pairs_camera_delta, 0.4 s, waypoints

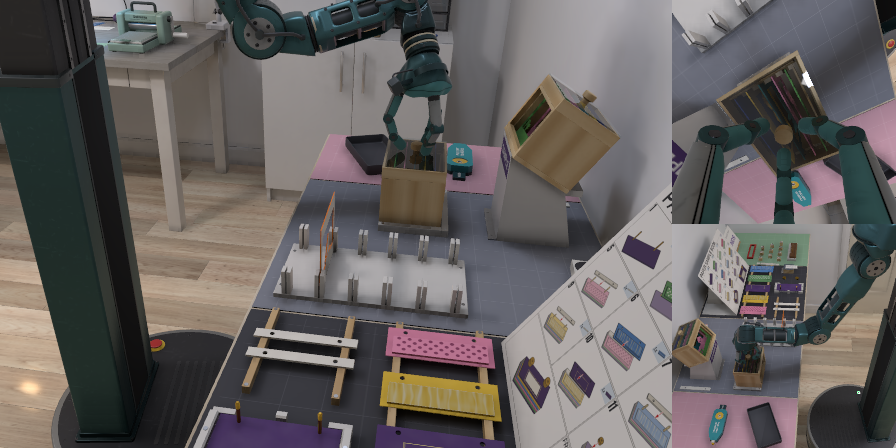R 149 -149 1083, -2 89 45, -38 -43 82, 40, tips 0 -28 152, 25 14 153, -24 14 152. Base. Camera 535, 3 -87 -49

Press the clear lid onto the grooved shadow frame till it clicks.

position x=-3 y=-23 z=-45 grip=+1 thumb thumb_x=+0 thumb_y=+0 thumb_z=+0 index index_x=+0 index_y=-1 index_z=+0 middle middle_x=-1 middle_y=+0 middle_z=+0 | base forward=+0 left=+0 turn_left=+0.0
